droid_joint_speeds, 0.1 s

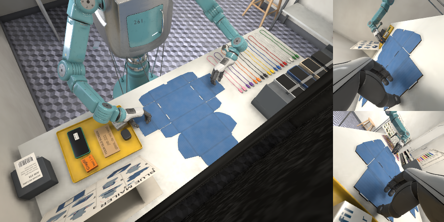R joints 27 36 -14 87 84 -73 -83, 500 -246 22, 26 19 -95, 8 97 22, 34, tips 14 20 125, 21 69 125, 4 69 126. L joints 28 41 -21 89 89 -66 -82, 498 237 22, 26 -19 -95, -9 97 -22, 36, tips 14 -18 125, 21 -69 125, 4 -69 126. Torso joints 265. Base. Camera 892 -429 890, -38 32 -87, 56 83 6

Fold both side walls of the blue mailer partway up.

[0.01, -0.02, -0.03, 0.05, -0.04, 0.02, 0.06, 0.68, 0.008, 0.013, -0.006, 0.000, 0.000, 0.000, 0.000, 0.000, 0.000, 0.00, -0.02, -0.03, 0.07, -0.05, 0.03, 0.08, 0.68, 0.002, -0.014, -0.006, 0.000, 0.000, 0.000, 0.000, 0.000, 0.000, 0.000, 0.000, 0.000, 0.00]
